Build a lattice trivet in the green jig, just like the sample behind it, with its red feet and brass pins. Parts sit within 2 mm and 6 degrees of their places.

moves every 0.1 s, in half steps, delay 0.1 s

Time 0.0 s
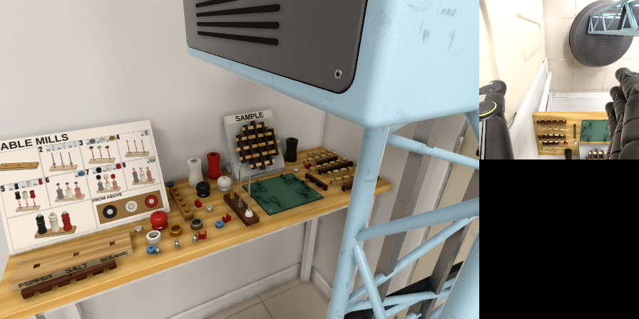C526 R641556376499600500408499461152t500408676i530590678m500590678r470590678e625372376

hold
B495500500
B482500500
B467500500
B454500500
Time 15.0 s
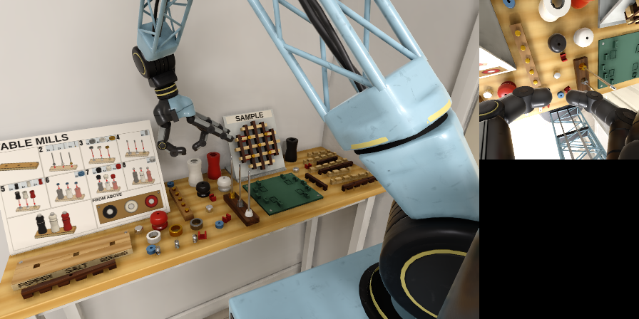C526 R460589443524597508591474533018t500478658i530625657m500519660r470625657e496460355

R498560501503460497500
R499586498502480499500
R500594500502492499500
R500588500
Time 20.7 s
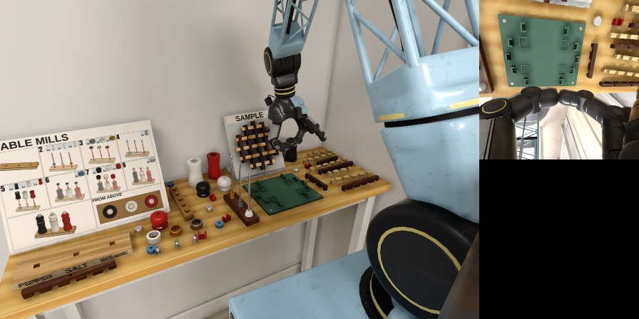C526 R543597457516598508588482545000t500488658i530616664m500508660r470611668e533449367

R542596506500502500500i500498501
R531602502500502500500i500495503r500501499
R520598501502502499500
R508588501i500496503r500501499
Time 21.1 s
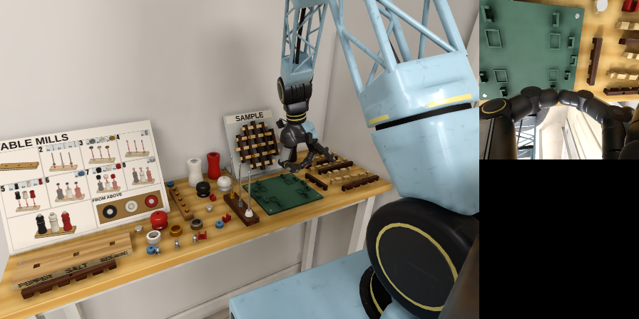C526 R550615458517598507588482544000t500488658i530613666m500508660r470611668e533456378

R502566499r500499500
R502544499
R500520500501502502500
hold
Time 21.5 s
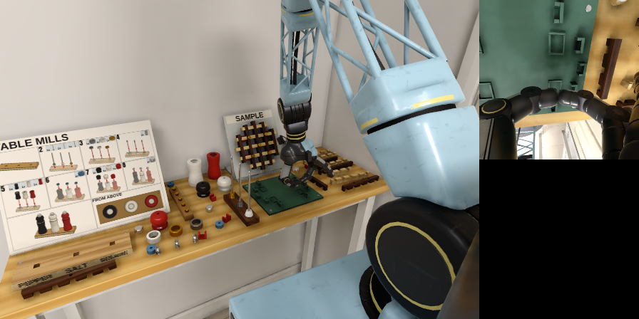C526 R550628458517598507588481543000t500488658i530611668m500508660r470610668e530464387

hold
Rt500501499
R502498499
R502486499t500498499i500503498m500502499r500504498
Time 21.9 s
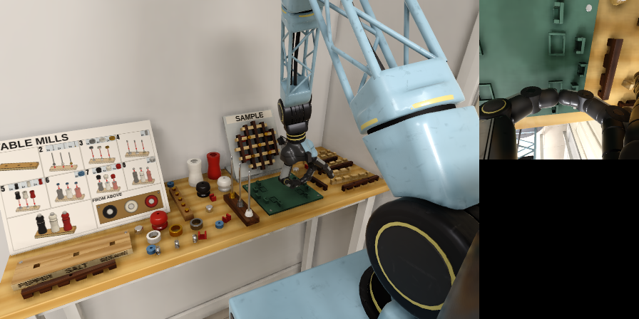C526 R550628458517598507589482543000t500488658i530611668m500508660r470610668e530464388

R499470498t500493500i500510493m500508500r500510493
R494444500t500490500i500513490m500512500r500513490
R489422499500498500500i500511491r500511491
R477408498
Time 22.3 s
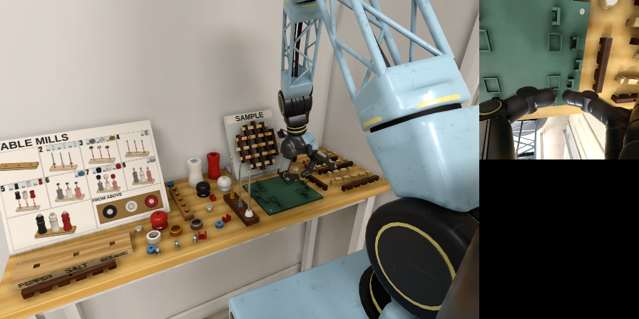C526 R549617458516598508588482543014t500480657i530622660m500518660r470622659e531458380

R466404498499498498500t500498500i500504496m500502500
R450408501499498498500
R436416500
R422430499500498500500i500504496
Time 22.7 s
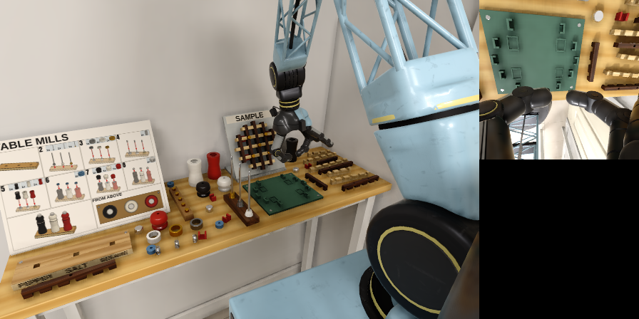C526 R539597457516598508588481544019t500478657i530622660m500520660r470625657e531450367

R411444498500496500500
R401460499
R398472499497498500500e475504490
R395484499
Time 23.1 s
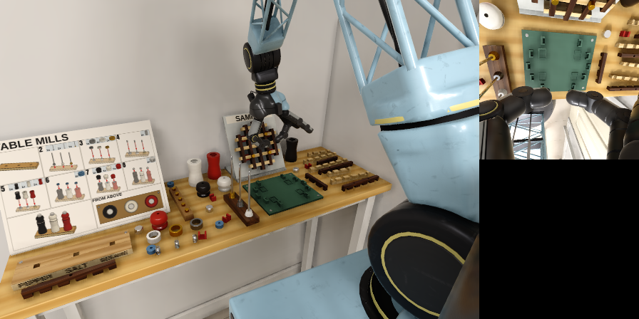C526 R519588457517598509587481546019t500478657i530622660m500520660r470625657e526449361

R395492499500498500500
R392500498500496500500
R394504497
R395512499500498503500
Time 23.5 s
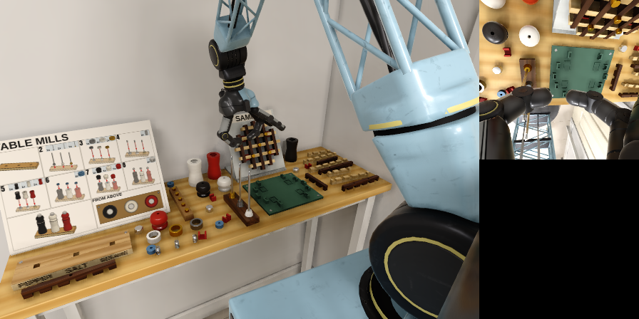C526 R500587456517598509586481547019t500478657i530622660m500520660r470625657e519451361

R395520499500498503500
R398530499501496502500
R404542499
R415558497
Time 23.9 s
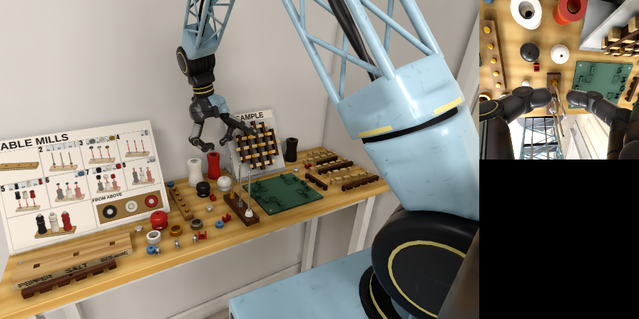C526 R475593456516598509585481549019t500478657i530622660m500520660r470625657e506459364

R429574498500498500500
R451582498
R470580499501498502500
R489562499
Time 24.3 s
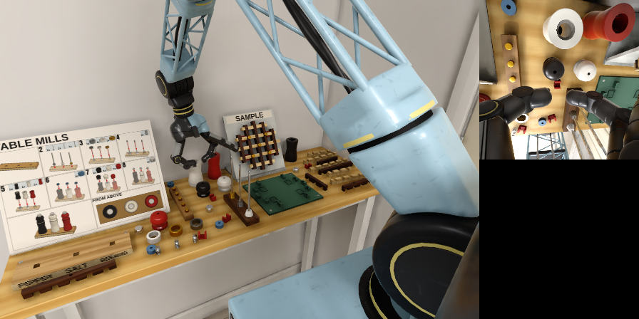C526 R464610456517598509585481550019t500478657i530622660m500520660r470625657e495469370

R497540500
R500520500
hold
hold
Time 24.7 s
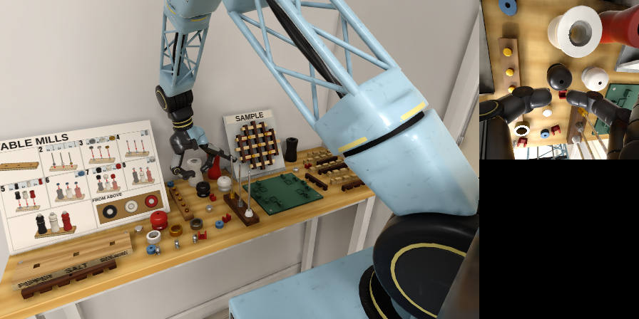C526 R463616456516598509585481550019t500478657i530622660m500520660r470625657e493472372

hold
R509488498
R522480494
R548482485499500498500
R565498477496502495500
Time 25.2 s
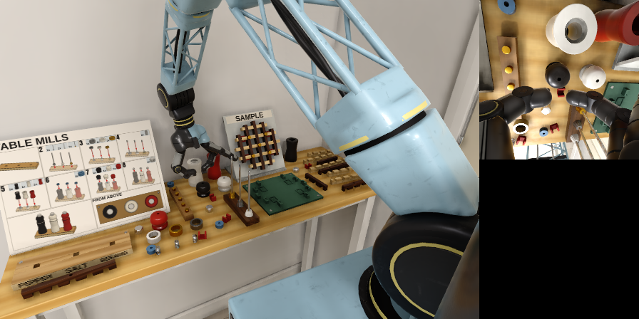C526 R465613455516598510585481550019t500478657i530622660m500520660r470625657e495469371

R548532476496504495500
R521566479498504494500
R504586486498504494500
R499584493498502494500e468548533
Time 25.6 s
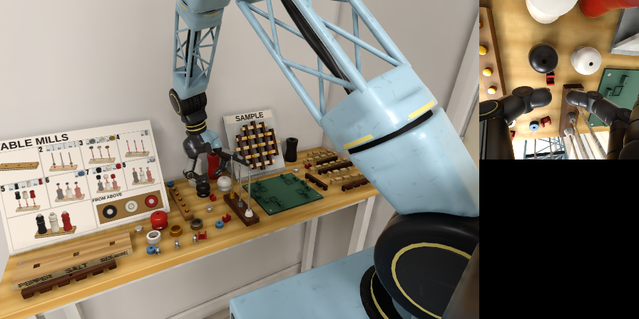C526 R475622450520598507585479548019t500478657i530622660m500520660r470625657e493472372

R499564498e480538528
R500542500500500500500e486524517
R500518500
hold
